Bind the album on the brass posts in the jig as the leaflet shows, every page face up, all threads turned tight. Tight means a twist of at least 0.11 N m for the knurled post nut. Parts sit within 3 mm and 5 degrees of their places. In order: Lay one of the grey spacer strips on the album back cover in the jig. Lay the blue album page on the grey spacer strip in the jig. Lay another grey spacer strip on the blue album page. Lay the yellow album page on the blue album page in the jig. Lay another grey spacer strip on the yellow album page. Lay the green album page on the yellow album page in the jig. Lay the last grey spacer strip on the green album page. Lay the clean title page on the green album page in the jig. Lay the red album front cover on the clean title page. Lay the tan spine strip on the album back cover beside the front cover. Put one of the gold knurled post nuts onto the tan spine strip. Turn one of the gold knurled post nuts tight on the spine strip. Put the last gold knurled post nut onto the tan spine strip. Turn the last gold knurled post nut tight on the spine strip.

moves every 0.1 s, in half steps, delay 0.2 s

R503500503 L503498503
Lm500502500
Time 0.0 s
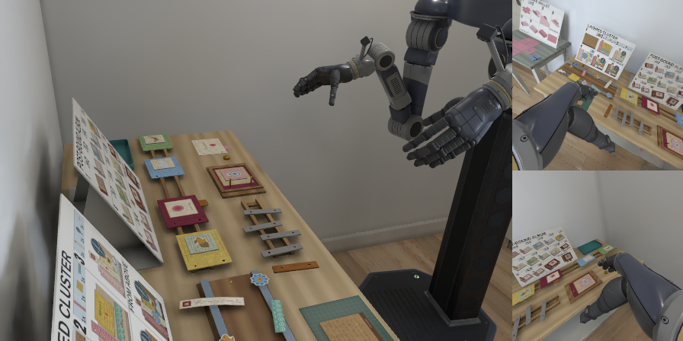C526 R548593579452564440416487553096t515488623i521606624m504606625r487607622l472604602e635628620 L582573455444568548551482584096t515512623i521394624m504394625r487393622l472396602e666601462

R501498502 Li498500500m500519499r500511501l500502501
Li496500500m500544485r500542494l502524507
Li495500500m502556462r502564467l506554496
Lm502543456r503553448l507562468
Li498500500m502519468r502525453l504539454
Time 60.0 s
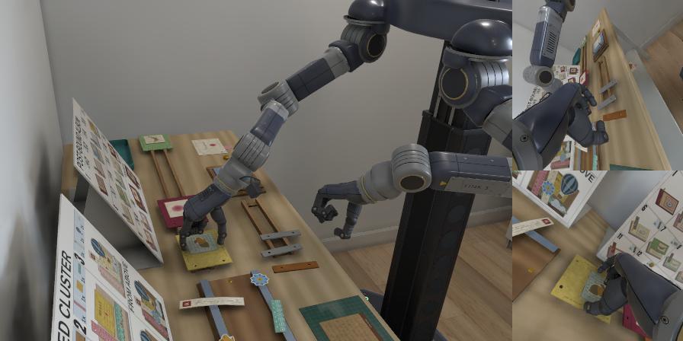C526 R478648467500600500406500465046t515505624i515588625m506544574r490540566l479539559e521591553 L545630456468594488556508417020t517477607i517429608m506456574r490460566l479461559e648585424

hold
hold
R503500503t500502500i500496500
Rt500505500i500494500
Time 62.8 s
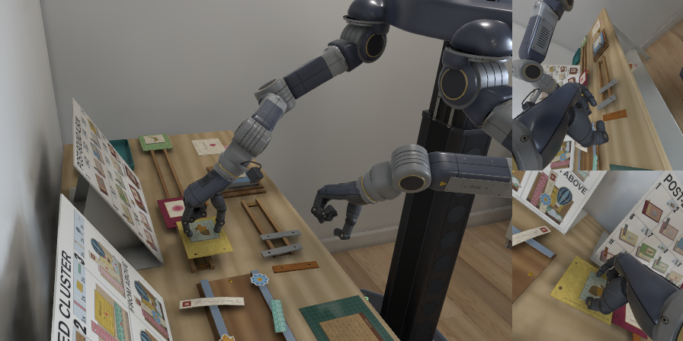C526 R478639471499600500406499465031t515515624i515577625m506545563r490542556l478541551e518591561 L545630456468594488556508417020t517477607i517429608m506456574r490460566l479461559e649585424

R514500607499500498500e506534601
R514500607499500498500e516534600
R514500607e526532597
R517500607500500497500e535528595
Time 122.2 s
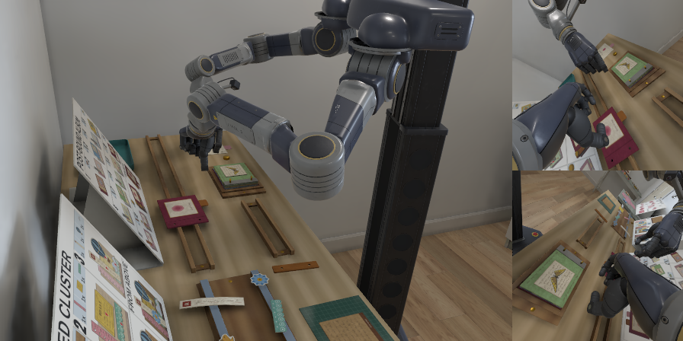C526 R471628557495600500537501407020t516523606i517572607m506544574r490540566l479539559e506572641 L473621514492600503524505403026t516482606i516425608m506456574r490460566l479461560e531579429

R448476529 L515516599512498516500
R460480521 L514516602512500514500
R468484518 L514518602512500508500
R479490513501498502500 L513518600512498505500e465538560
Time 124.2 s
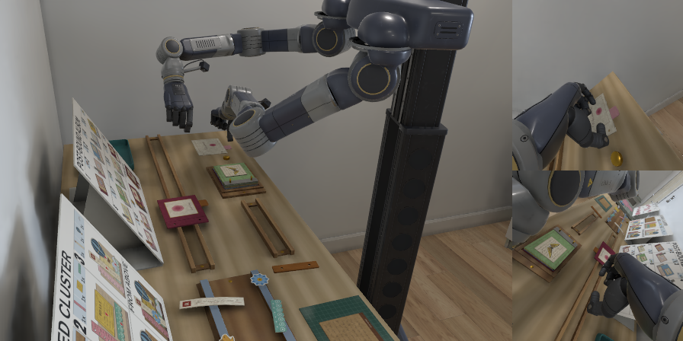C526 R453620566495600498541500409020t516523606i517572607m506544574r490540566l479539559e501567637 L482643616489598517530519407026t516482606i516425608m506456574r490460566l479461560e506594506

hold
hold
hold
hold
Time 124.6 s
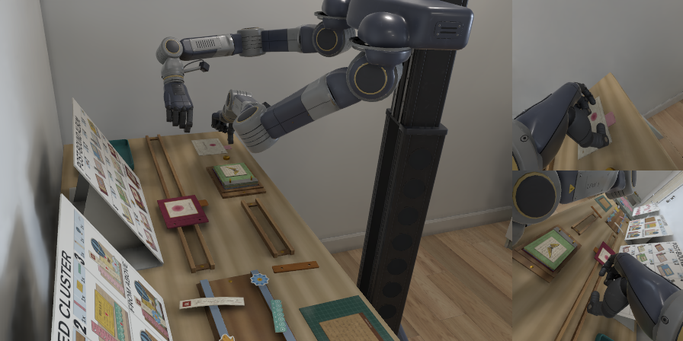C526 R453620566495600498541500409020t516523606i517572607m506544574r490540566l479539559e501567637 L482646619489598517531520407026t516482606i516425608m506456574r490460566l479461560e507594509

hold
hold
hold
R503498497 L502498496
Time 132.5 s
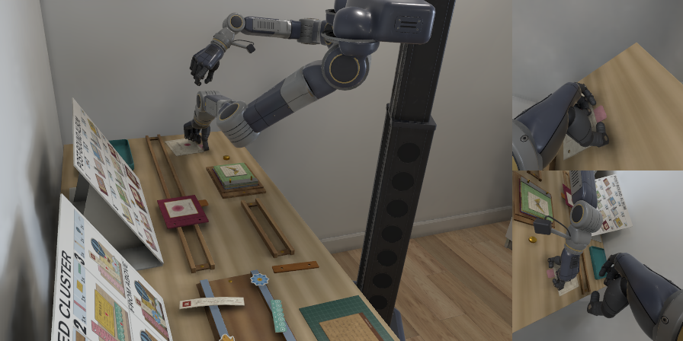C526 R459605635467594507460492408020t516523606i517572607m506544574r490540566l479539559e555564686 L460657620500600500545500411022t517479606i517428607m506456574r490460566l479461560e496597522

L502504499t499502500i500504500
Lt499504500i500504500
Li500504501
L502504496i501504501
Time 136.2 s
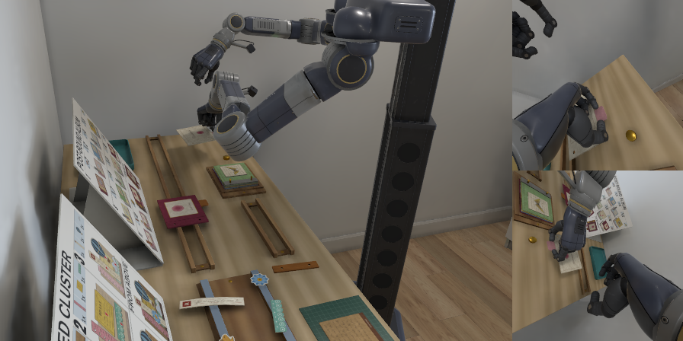C526 R459605634467594507460492408020t516523606i517572607m506544574r490540566l479539559e555564686 L475638603496600499541501409016t518476609i518437609m506455563r490457556l478458551e496599502

L568500420497506503500e549522428
L565502422497506503500e551516431
L562506428497506503500e551510434
L552510438497506503500t498492494
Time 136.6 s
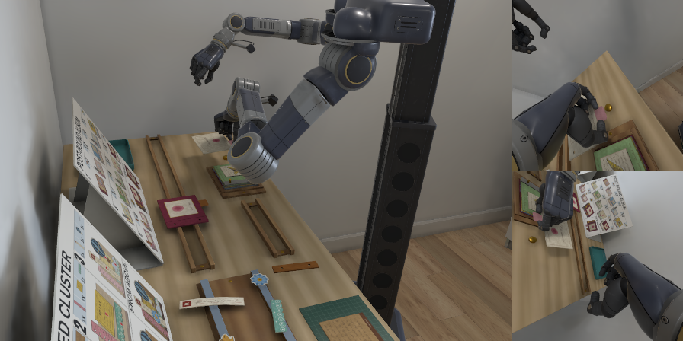C526 R459605634467594507460492408020t516523606i517572607m506544574r490540566l479539559e555564686 L491638584493600498537501407016t518476609i518437609m506455563r490457556l478458551e509606482

L543514452
L532518464
L526518472
L520514480500502500500
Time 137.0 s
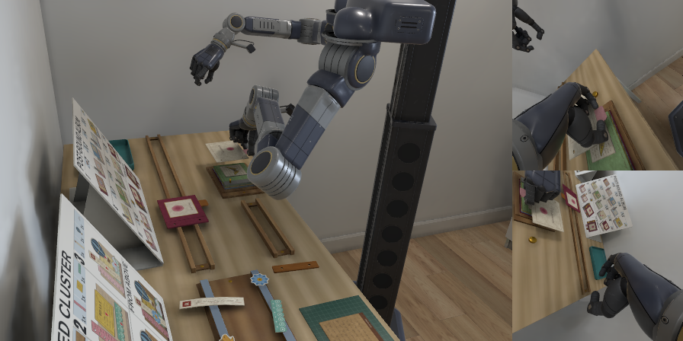C526 R459605634467594507460492408020t516523606i517572607m506544574r490540566l479539559e555564686 L500640572491600497534500406016t517476608i518437609m506455563r490457556l478458551e517606473

hold
hold
L502500499
hold
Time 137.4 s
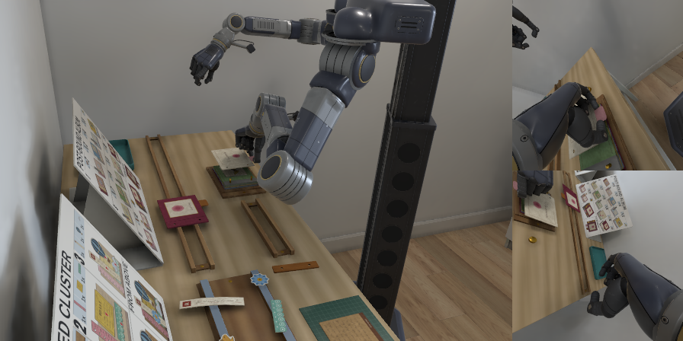C526 R459605634467594507460493408020t516523606i517572607m506544574r490540566l479539559e555564686 L504642568491600497534500406016t517476608i518437609m506455563r490457556l478458551e522606468

hold
hold
R500506482500494500500
R497514460500486497500
R496524437502476496500
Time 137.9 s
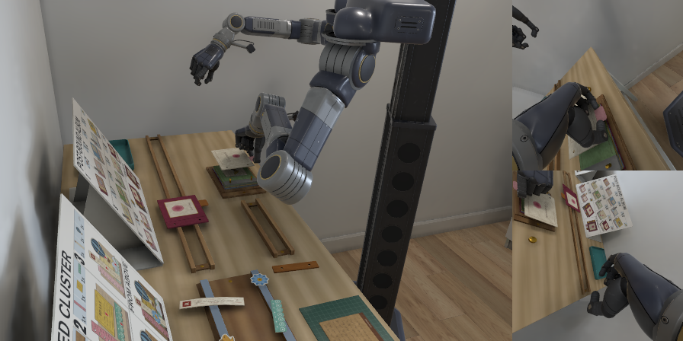C526 R459605633467594506462492408020t516523606i517572607m506544574r490540566l479539559e554565686 L504643568491600497534500406016t517476608i518437609m506455563r490457556l478458551e522606468

R493530422502470496500e441512478
R492534412502468496500e432510471
R492534409503466497500e429514464
R494536407503466497500e428518457
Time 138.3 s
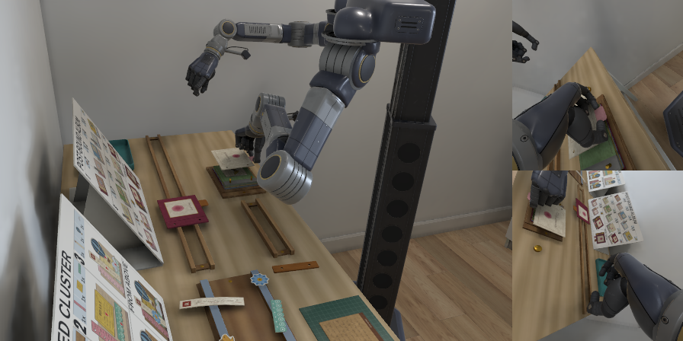C526 R457612617469595501482495402020t516523606i517572607m506544574r490540566l479539559e542567681 L504643568491600497534500406016t517476608i518437609m506455563r490457556l478458551e522606468

R494536407503466497500e428516451
R492536409505466496500e427514444
R491534410505466493500e425508435
R490532413505468488500e423504424
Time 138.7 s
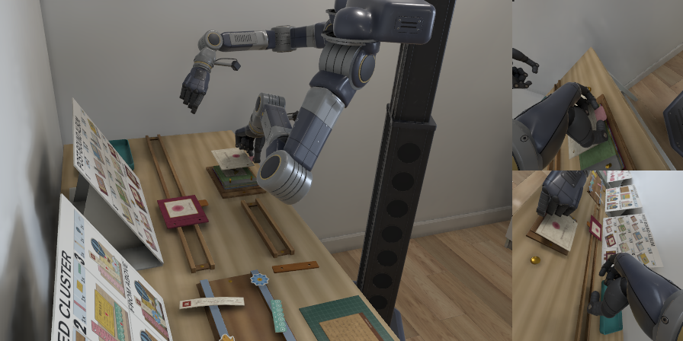C526 R456619599472596496505497400020t516523606i517572607m506544574r490540566l479539559e530570674 L504643568491600497534500406016t517476608i518437609m506455563r490457556l478458551e522606468

R490530421507472483500e426500416
R491526428507474481500
R490522434507478481500
R496520440505482485500
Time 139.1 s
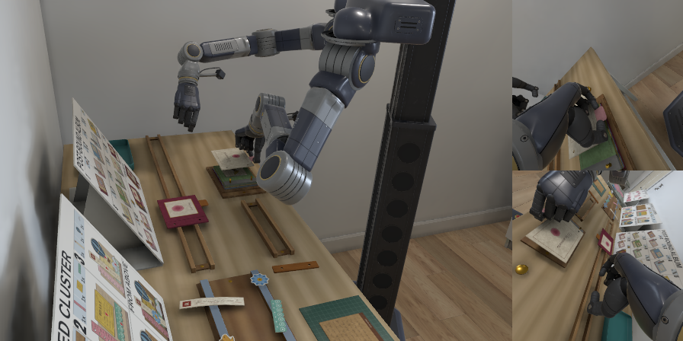C526 R454627581484599495527500404020t516523606i517572607m506544574r490540566l479539559e514571658 L504643568491600497534500406016t517476608i518437609m506455563r490457556l478458551e522606468

R497520447505486490500
R497516457502492496500
R498512467502494499500
R500506484 Lt497492494i502514493
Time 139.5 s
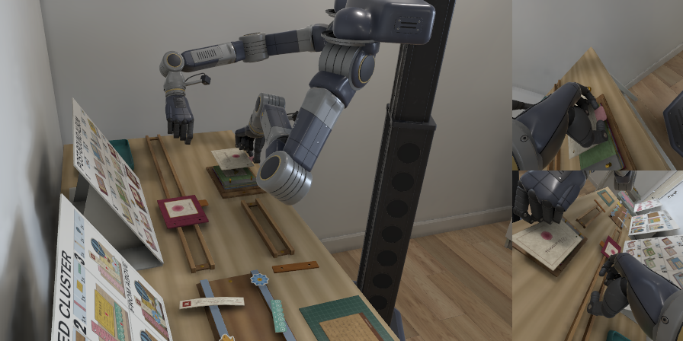C526 R453632568495600498540500408020t516523606i517572607m506544574r490540566l479539559e503572636 L504643568491600497534500406016t517476608i518437609m506455563r490457556l478458551e522606468

R502500496
hold
hold
hold
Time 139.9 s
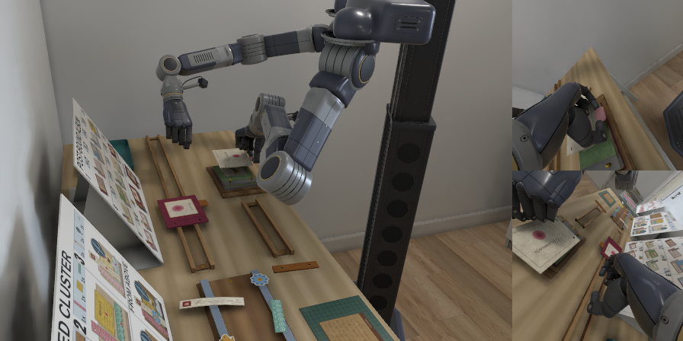C526 R452633565495600498541501409020t516523606i517572607m506544574r490540566l479539559e502572633 L504643568491600497534500406015t515476608i519436610m506455563r490457556l478458551e522606468

hold
hold
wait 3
L507500483503496500500
L511500467506492500500t501493494i502515491
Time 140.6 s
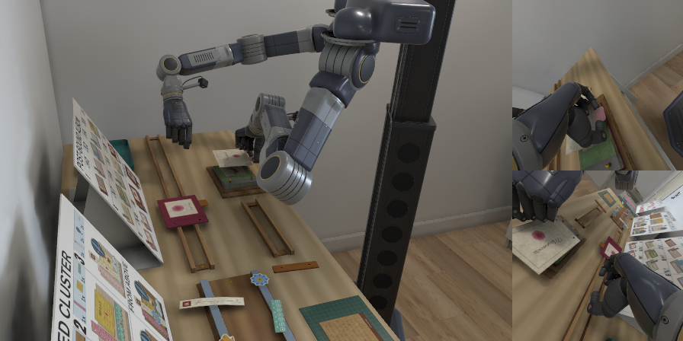C526 R452633565495600498541501409020t516523606i517572607m506544574r490540566l479539559e502572633 L504643568491600497534500406015t515475608i518436610m506455563r490457556l478458551e522606468

L514500458506490500500
L514500458507490499500
R503500503 L512506471504492499500
L508512488
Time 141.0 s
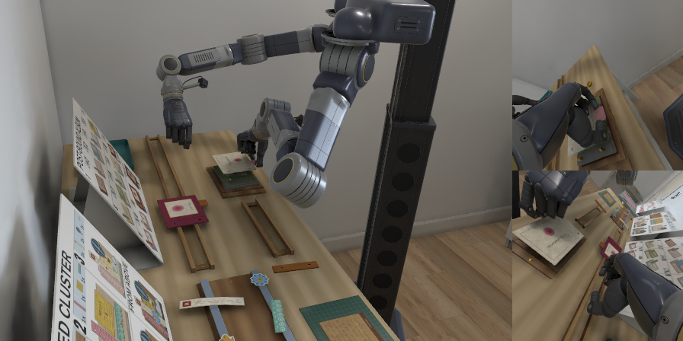C526 R452633565495600498541501409020t516523606i517572607m506544574r490540566l479539559e502572633 L506643560491600501540505408015t516475608i518436610m506455563r490457556l478458551e531602458

L503508497
R501498502 L500502500500500500500
hold
hold
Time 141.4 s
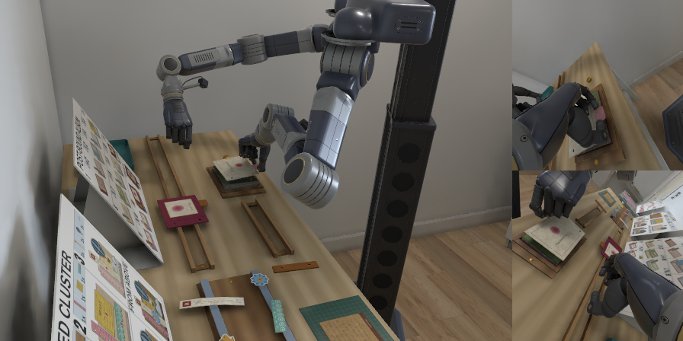C526 R452633566495600498541501409020t516523606i517572607m506544574r490540566l479539559e502572633 L507644558491600502541505409015t516475608i518436610m506455563r490457556l478458551e533601456

hold
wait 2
L503500503
hold
L503500503
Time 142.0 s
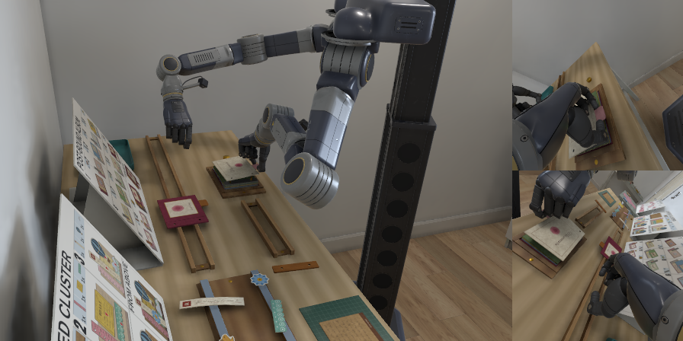C526 R452633566495600498541501409020t516523606i517572607m506544574r490540566l479539559e502572633 L507644558491600502541505409015t516475608i518436610m506455563r490457556l478458551e533601456

L501500502
hold
hold
hold
L504500499500504503500
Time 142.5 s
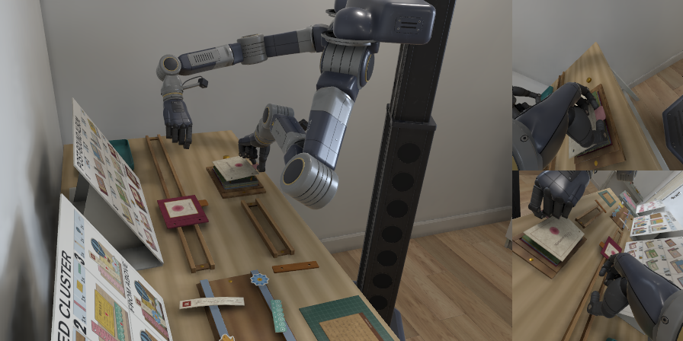C526 R452633566495600498541501409020t516523606i517572607m506544574r490540566l479539559e502572633 L507645558492600502541505409015t516475608i518436610m506455563r490457556l478458551e533601457

L503500497
L503500497500504503500
L502498499500504503500
L502498499500506503500
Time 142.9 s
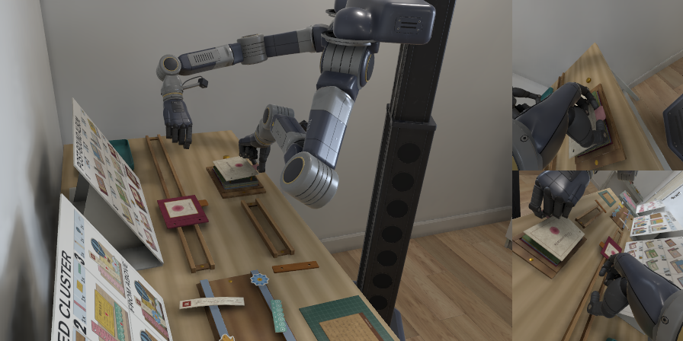C526 R452633566495600498541501409020t516523606i517572607m506544574r490540566l479539559e502572633 L507645558490599502539506408015t516475608i518436610m506455563r490457556l478458551e533600456

hold
L504500499498504501500
hold
hold
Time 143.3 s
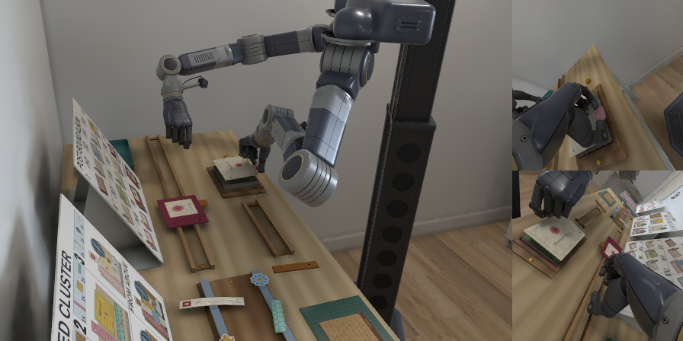C526 R452633566495600498541501409020t516523606i517572607m506544574r490540566l479539559e502572633 L507645557489599502536506407015t516475608i518436610m506455563r490457556l478458551e532598455

hold
L501500502
L501502502
L501504502
L503504500
L503504500500500503500t498493495i502516490
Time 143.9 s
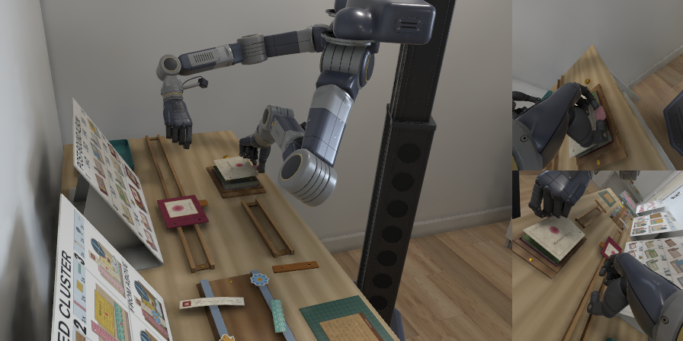C526 R452633566495600498541501409020t516523606i517572607m506544574r490540566l479539559e502572633 L507645558489599502535505407015t516475608i518436610m506455563r490457556l478458551e532598455

L501504502
L501506502500500500500
L503506500
hold
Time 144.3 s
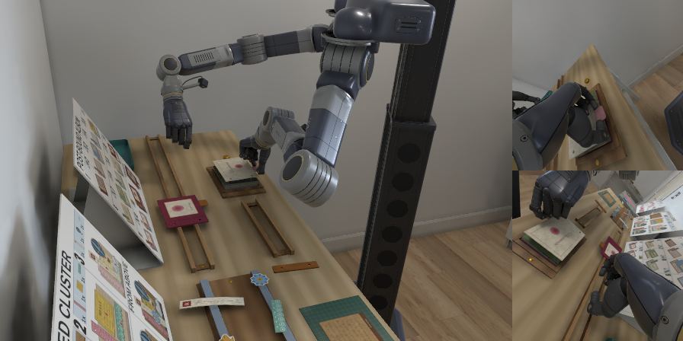C526 R452633566495600498541501409020t516523606i517572607m506544574r490540566l479539559e502572633 L507646558488599502535506407015t516475608i517436610m506455563r490457556l478458551e532599455

hold
hold
hold
hold
hold
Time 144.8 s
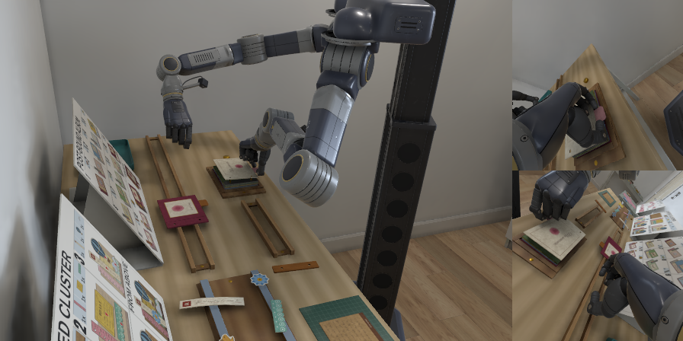C526 R452633566495600498541501409020t516523606i517572607m506544574r490540566l479539559e502572633 L507647557488599501535506407015t516475608i517436610m506455563r490457556l478458551e532599455

hold
hold
hold
L504500502500502500500
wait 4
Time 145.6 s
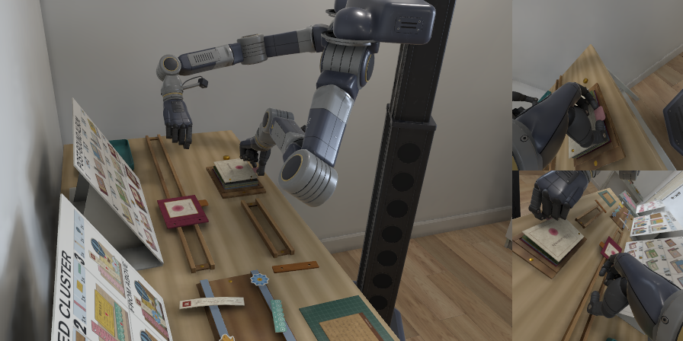C526 R452633566495600498541501409020t516523606i517572607m506544574r490540566l479539559e502572633 L507647558488599502534506406015t515475608i517436610m506455563r490457556l478458551e532598455

L501498502500498500500
hold
hold
L503500500500498500500
hold
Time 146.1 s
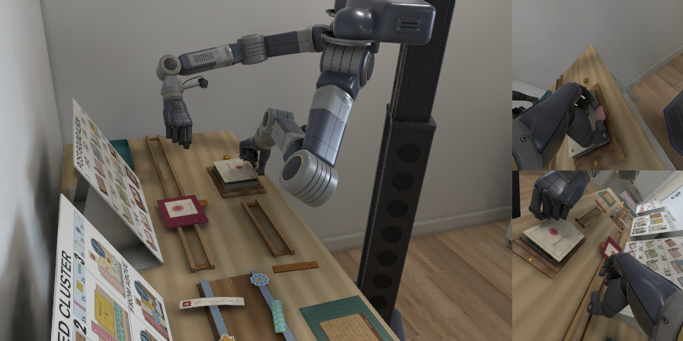C526 R452633566495600498541501409020t516523606i517572607m506544574r490540566l479539559e502572633 L507647558488599502535506407015t515475608i517436610m506455563r490457556l478458551e532599455

hold
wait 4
L503500500498500501500
L503502500
L503504500498500501500
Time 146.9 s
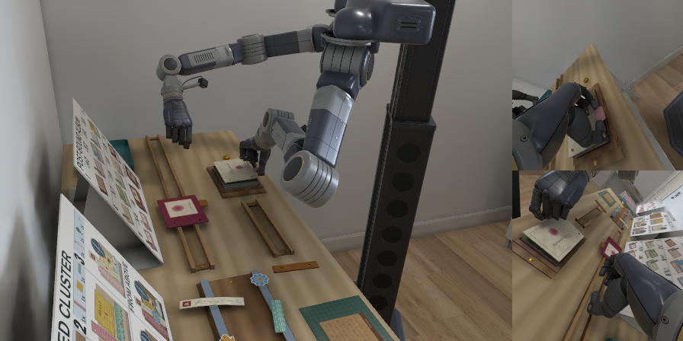C526 R452633566495600498541501409020t516523606i517572607m506544574r490540566l479539559e502572633 L507647558488599501536505407015t515475608i517436610m506455563r490457556l478458551e533599455

L501506502497500503500
L501506502
L503506500498500501500
L503506500
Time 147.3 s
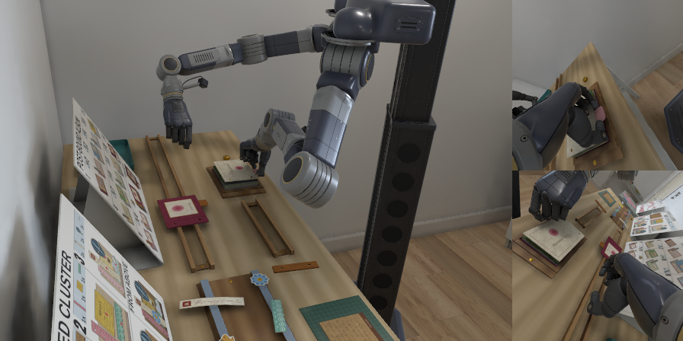C526 R452633566495600498541501409020t516523606i517572607m506544574r490540566l479539559e502572633 L507648558487599500536504407015t515475608i517436610m506455563r490457556l478458551e533600456

L503504500498498501500
hold
hold
hold
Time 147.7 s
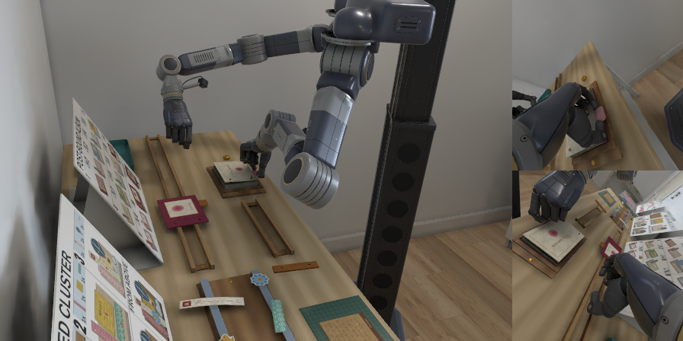C526 R452633566495600498541501409020t516523606i517572607m506544574r490540566l479539559e502572633 L507649557486599499537504407015t515475608i517436610m506455563r490457556l478458551e533601456

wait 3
Lt500495497i503514492
Lt500498499i501506497
Lt500501500i500499500
Lt500502500i500498500
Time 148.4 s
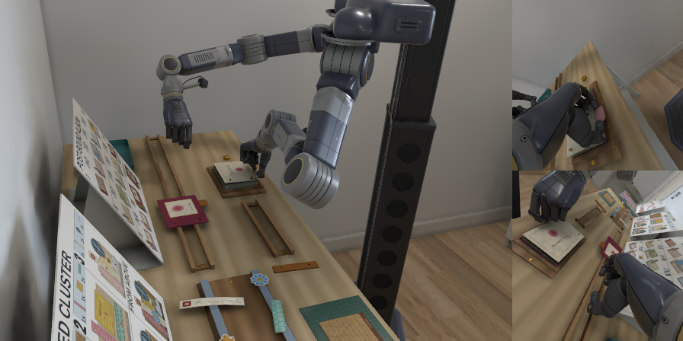C526 R452633566495600498541501409020t516523606i517572607m506544574r490540566l479539559e502572633 L507649557486599499537504407016t515476608i517436610m506455563r490457556l478458551e533601456

Lt499504500i499496500
Lt500507500i499490499m500501503r500501502l500501501
Lt501505499m500501506r500503503l501503503
Lt502501498i500494498r500502506l500501504
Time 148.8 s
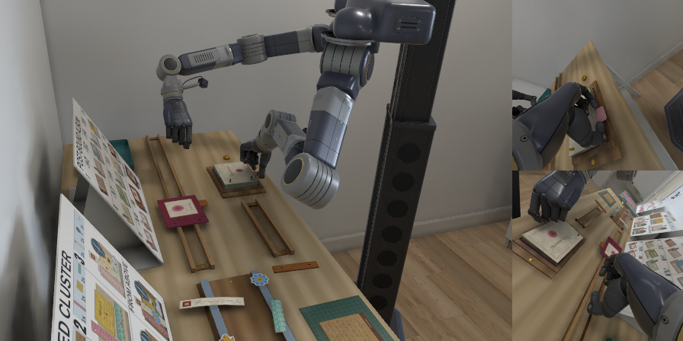C526 R452633566495600498541501409020t516523606i517572607m506544574r490540566l479539559e502572633 L507649557486599499537504407022t514479608i517431610m506455563r490457556l478458551e533601456

Lm500500506r500501504l500501503
Li500500499m500500505r500500503l500501506
Lm500501505r500500502
Lr500500502
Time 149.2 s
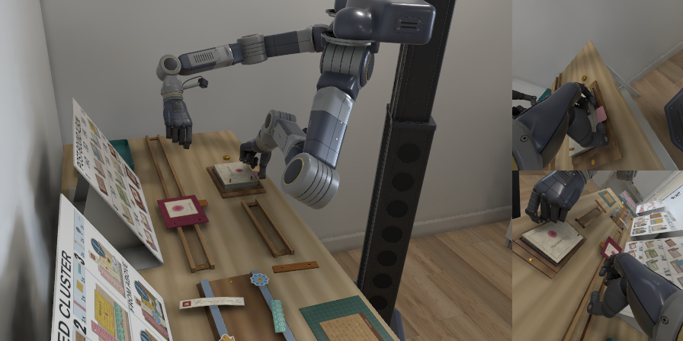C526 R452633566495600498541501409020t516523606i517572607m506544574r490540566l479539559e502572633 L507649557486599499537504407025t516481606i517426608m506456570r490460561l478460555e533601456

Lr500500502
L501498502m500500501r500500502
L501484502r500500502
L503468500r500500502
L495458491
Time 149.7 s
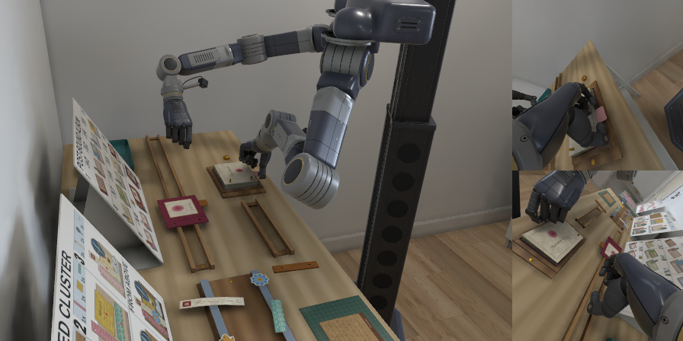C526 R452633566495600498541501409020t516523606i517572607m506544574r490540566l479539559e502572633 L507649557486599499537504407025t516481606i516426608m506457574r490460564l478461559e533601456

L483458478500502503500t500501500i500499500
L466472458500502506500
L452488439501500507500
L443496428501498507500
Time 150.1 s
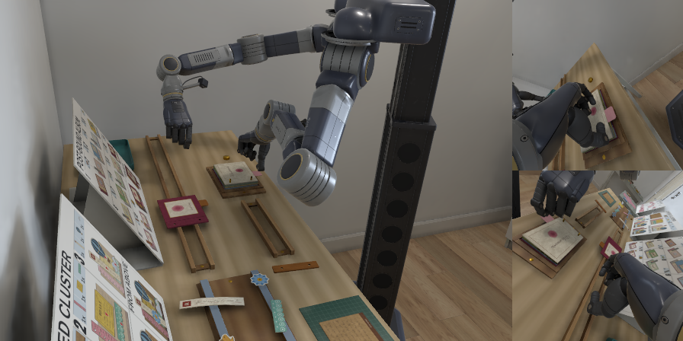C526 R452633566495600498541501409020t516523606i517572607m506544574r490540566l479539559e502572633 L504640554485599499536504407025t516481606i516425608m506457574r490460566l478461559e531594451

L441498427499500508500
L441500427499500508500
L440502428499500508500
L442502431499500508500
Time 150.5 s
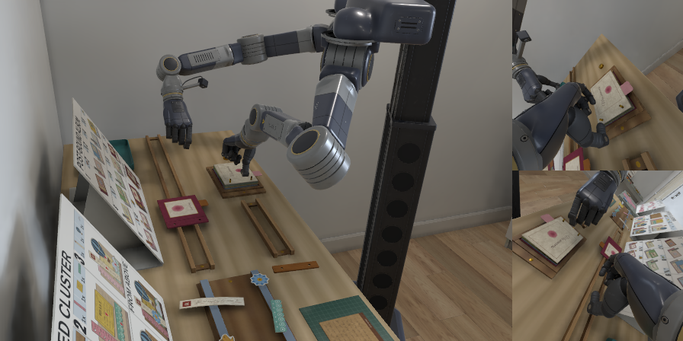C526 R452633566495600498541501409020t516523606i517572607m506544574r490540566l479539559e502572633 L491639538480598499535506407026t516481606i516425608m506457574r490460566l478461559e535574441

L449502436501500507500
L458504446501500504500
L466508458501500504500
L472510468500500503500
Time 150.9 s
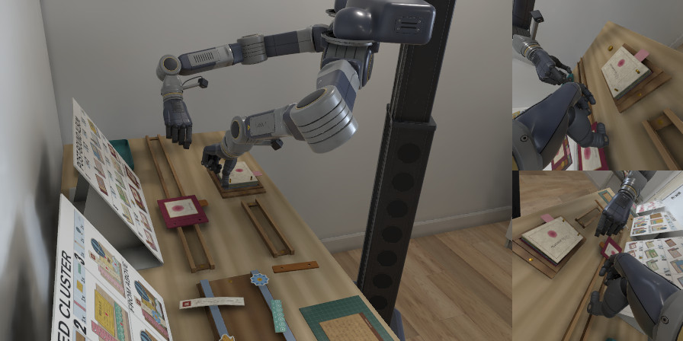C526 R452633566495600498541501409020t516523606i517572607m506544574r490540566l479539559e502572633 L480640525475597499535508407026t516481606i516425608m506457574r490460566l478461559e533559439

L480510475
L490506485498498501500
L498502494
hold
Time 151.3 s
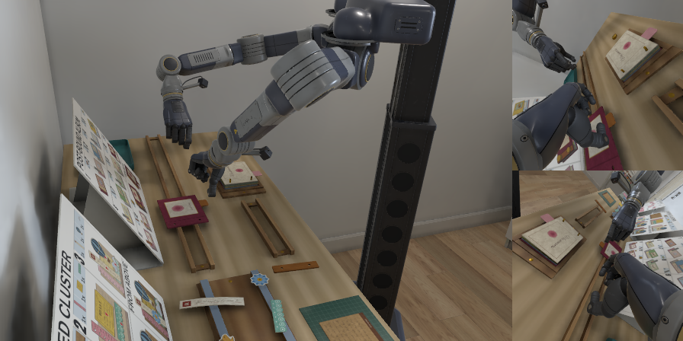C526 R452633566495600498541501409020t516523606i517572607m506544574r490540566l479539559e502572633 L473642517473596500535509407026t516481606i516425608m506457574r490460566l478461559e523542443

hold
hold
hold
hold
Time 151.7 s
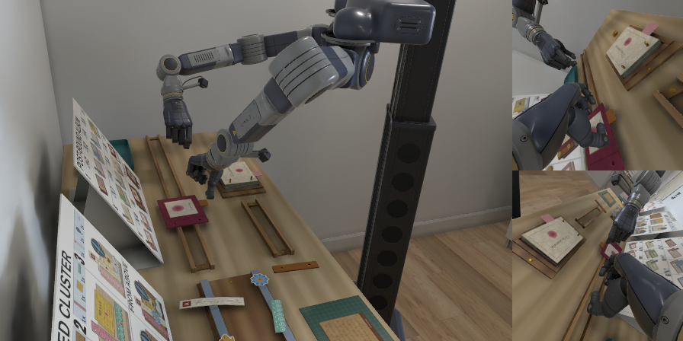C526 R452633565495600498541501409020t516523606i517572607m506544574r490540566l479539559e502572633 L472642516473596499536509407026t516481606i516425608m506457574r490460566l478461559e524543443

L503498503
L504498505
hold
hold
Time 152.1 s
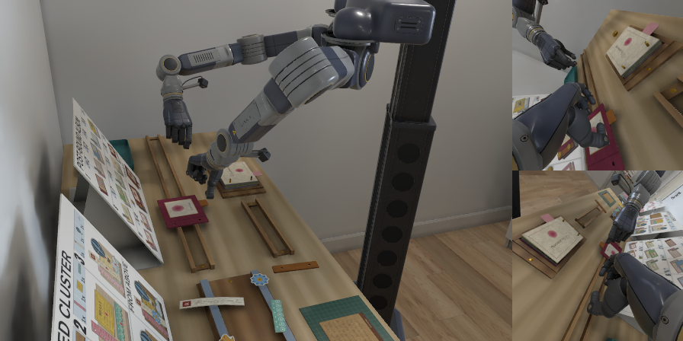C526 R452633566495600498541501409020t516523606i517572607m506544574r490540566l479539559e502572633 L472642516473596499536509407026t516481606i516425608m506457574r490460566l478461559e524543443

hold
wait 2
Le502506499
Le521530487
Le541554477
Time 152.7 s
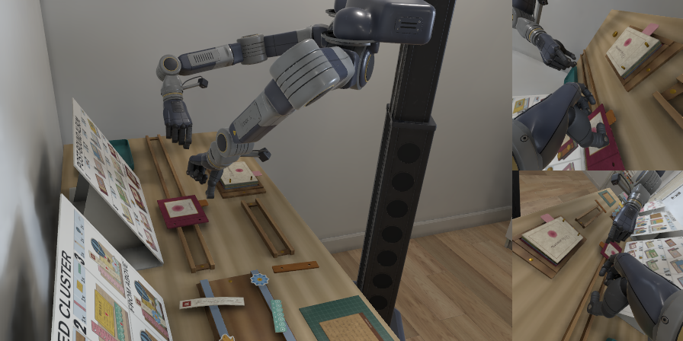C526 R452633566495600498541501409020t516523606i517572607m506544574r490540566l479539559e502572633 L473642516473596499536509407026t516481606i516425608m506457574r490460566l478461559e525544442

Le553572478
Le559586483
L501498502e557590493
Le554588501
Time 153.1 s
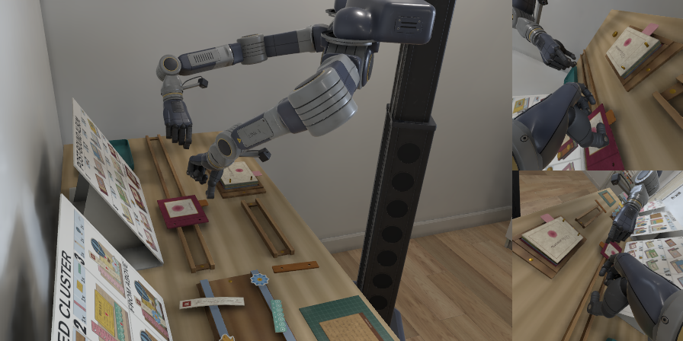C526 R452633565495600498541501409020t516523606i517572607m506544574r490540566l479539559e502572633 L473642516473596499535509407026t516481606i516425608m506457574r490460566l478461559e536559438

Re497494497 Le552590511
L500498503e551592519
Le546592529
Le542588535
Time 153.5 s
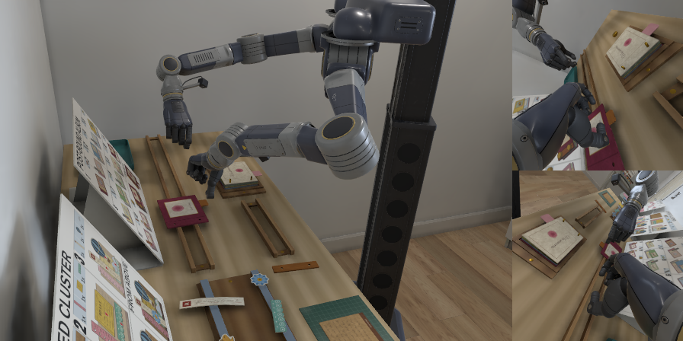C526 R452633566495600498541501409020t516523606i517572607m506544574r490540566l479539559e502571633 L473642516473596499535509407026t516481606i516425608m506457574r490460566l478461559e548578440

L501498502498500501500e538586544
Le536584553
Le530582562
Le519562552
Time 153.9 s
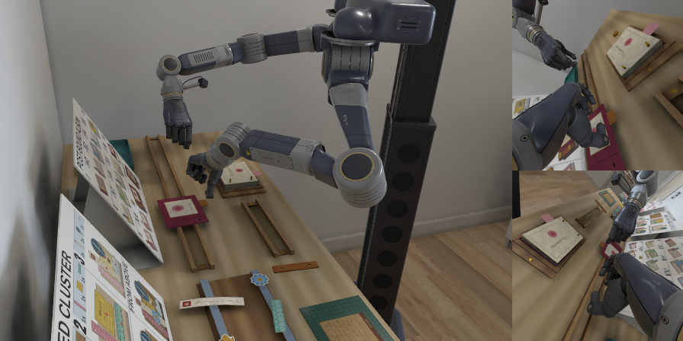C526 R452633566495600498541501409020t516523606i517572607m506544574r490540566l479539559e502571633 L473642516473596499535509407026t516481606i516425608m506457574r490460566l478461559e558597449

hold
hold
hold
hold
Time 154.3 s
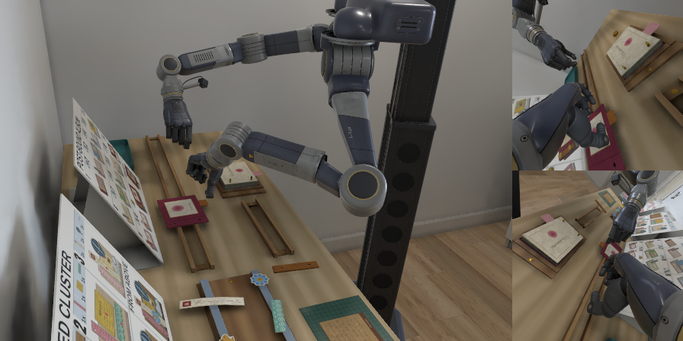C526 R452633566495600498541501409020t516523606i517572607m506544574r490540566l479539559e502571633 L473642516473596499535509407026t516481606i516425608m506457574r490460566l478461559e561605456

hold
hold
L500506500500500494500
L498514501499500487500
L498522501499500480500
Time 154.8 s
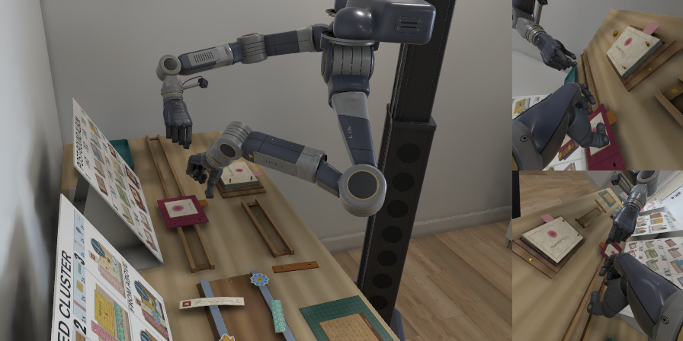C526 R452633566495600498541501409020t516523606i517572607m506544574r490540566l479539559e502571633 L473643516474597499535508407026t516481606i516425608m506457574r490460566l478461559e560605456

L496528501497498476500
L496530501499498480500
L498528501498500486500
L501526502499500493500
